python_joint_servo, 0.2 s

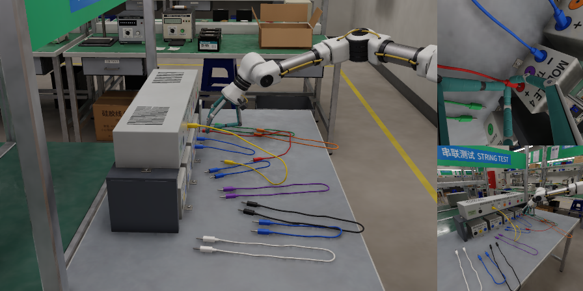R joints 107 54 -113 76 82 -44 28, 846 -473 817, 56 0 -83, 83 1 56, 11, tips 0 -16 168, 10 -1 196, -9 -2 195. Torso joints 222. Base. Camera 736 1152 1460, 4 -92 -40, -100 -4 0
arm.servo_j([1.876, 0.950, -1.971, 1.335, 1.426, -0.761, 0.495])
arm.gripper.move(0.011)
arm.move_thumb(0.000, -0.016, 0.168)
arm.move_index(0.010, -0.001, 0.196)
arm.move_middle(-0.009, -0.002, 0.195)
torso.move(0.222)
base.move(0.000, 0.000, 0.000)

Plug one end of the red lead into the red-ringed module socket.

arm.gripper.move(0.021)
arm.move_index(-0.015, -0.006, 0.185)
arm.move_middle(0.016, -0.007, 0.184)
